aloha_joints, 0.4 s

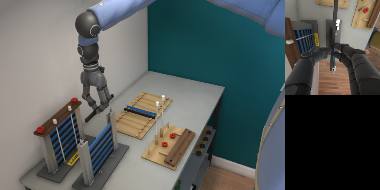R joints 107 19 -117 92 -69 16 -22, 814 -48 315, -2 0 -100, -100 -6 2, 3, tips 0 -13 176, 15 12 178, -15 12 178. Torso joints 867. Base. Camera 217 637 907, 41 -75 -52, -88 -47 -2
[1.867, 0.335, -2.037, 1.605, -1.207, 0.280, -0.383, 0.02, 0.000, -0.013, 0.176, 0.015, 0.012, 0.178, -0.015, 0.012, 0.178, 0.867, 0.000, 0.000, 0.000]

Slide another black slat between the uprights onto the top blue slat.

[1.834, 0.269, -2.018, 1.602, -1.191, 0.262, -0.341, 0.00, 0.000, 0.003, 0.169, 0.015, 0.000, 0.172, -0.015, -0.002, 0.172, 0.866, 0.000, 0.000, 0.000]
